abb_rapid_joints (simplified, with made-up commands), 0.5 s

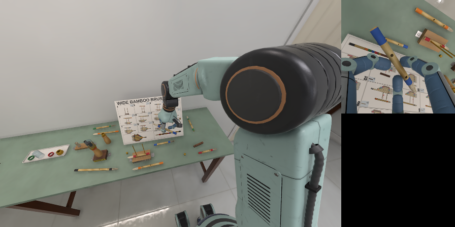R joints -12 15 102 7 52 -77, 447 132 194, 0 14 -99, 9 99 14, 20, tips 0 -21 132, 10 6 147, -19 10 132. Torso joints 246. Base. Camera 54 192 698, 70 -16 -70, -22 -98 0
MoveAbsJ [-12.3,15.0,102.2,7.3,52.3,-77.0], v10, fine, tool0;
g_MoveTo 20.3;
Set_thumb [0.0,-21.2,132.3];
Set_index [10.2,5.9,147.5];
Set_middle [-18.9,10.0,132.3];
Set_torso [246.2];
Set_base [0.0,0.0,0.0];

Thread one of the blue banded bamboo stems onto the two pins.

MoveAbsJ [-25.2,24.7,86.9,6.9,66.5,-85.7], v300, fine, tool0;
g_MoveTo 5.4;
Set_thumb [0.0,-21.1,133.1];
Set_index [2.9,1.5,143.5];
Set_middle [-17.1,11.7,132.3];
Set_base [0.0,-0.1,0.0];
